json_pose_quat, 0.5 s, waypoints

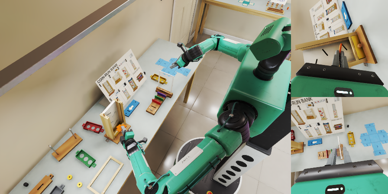R 527 -151 1091, 62 0 -78, 0 -100 0, 22. L 608 345 907, 81 -52 -25, -1 42 -91, 4. Base. Camera 178 753 1936, 33 -53 -78, -85 -53 -1
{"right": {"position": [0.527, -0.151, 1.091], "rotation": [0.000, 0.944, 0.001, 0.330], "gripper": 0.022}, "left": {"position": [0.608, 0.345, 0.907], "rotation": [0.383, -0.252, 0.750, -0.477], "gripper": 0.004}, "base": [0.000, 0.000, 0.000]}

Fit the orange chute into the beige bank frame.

{"right": {"position": [0.528, -0.151, 1.091], "rotation": [0.000, 0.944, 0.000, 0.330]}, "left": {"position": [0.633, 0.348, 0.910], "rotation": [0.386, -0.250, 0.749, -0.477], "gripper": 0.000}}
